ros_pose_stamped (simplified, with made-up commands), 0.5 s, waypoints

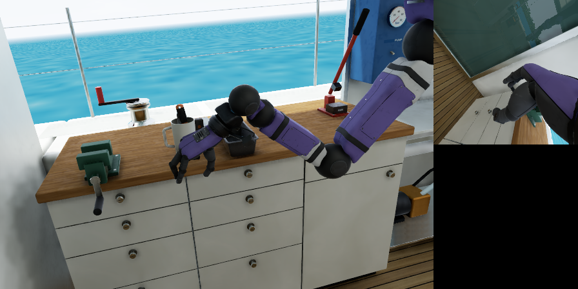R 610 -68 134, 16 -30 -94, 98 17 11, 63, tips 15 10 122, 24 87 123, 6 88 123, -8 31 78, -18 32 70. Camera 692 662 506, -19 -91 -37, -97 23 -8
pose: {position: {x: 0.6103, y: -0.0683, z: 0.1342}, orientation: {x: 0.640, y: 0.749, z: -0.063, w: 0.159}}
gripper: {position: 0.0626}
thumb: {thumb_x: 0.0152, thumb_y: 0.0099, thumb_z: 0.1223}
index: {index_x: 0.0236, index_y: 0.0873, index_z: 0.1231}
middle: {middle_x: 0.0061, middle_y: 0.0876, middle_z: 0.1231}
ring: {ring_x: -0.0084, ring_y: 0.0309, ring_z: 0.0782}
little: {little_x: -0.0182, little_y: 0.0318, little_z: 0.0704}

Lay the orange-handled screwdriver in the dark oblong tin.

pose: {position: {x: 0.5908, y: -0.2586, z: 0.1665}, orientation: {x: 0.543, y: 0.748, z: -0.160, w: 0.348}}
gripper: {position: 0.0647}
thumb: {thumb_x: 0.0154, thumb_y: 0.0075, thumb_z: 0.1221}
index: {index_x: 0.0235, index_y: 0.0873, index_z: 0.1226}
middle: {middle_x: 0.0063, middle_y: 0.0872, middle_z: 0.1228}
ring: {ring_x: -0.0084, ring_y: 0.0313, ring_z: 0.0780}
little: {little_x: -0.0182, little_y: 0.0329, little_z: 0.0704}
